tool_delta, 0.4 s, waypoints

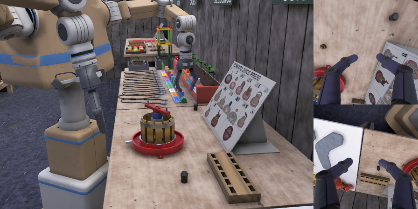R -145 277 704, 20 98 -7, -21 11 97, 56, tips 0 -37 146, 0 36 146. L 131 381 1402, 0 100 0, 94 0 35, 40, tips 0 32 146, 0 -25 147. Base. Camera 533, -1 31 95, 100 2 0

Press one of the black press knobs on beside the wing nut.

R500500500500500500499t500501500i500500500 L534540522499500437484t500490498i500511497 B500500501
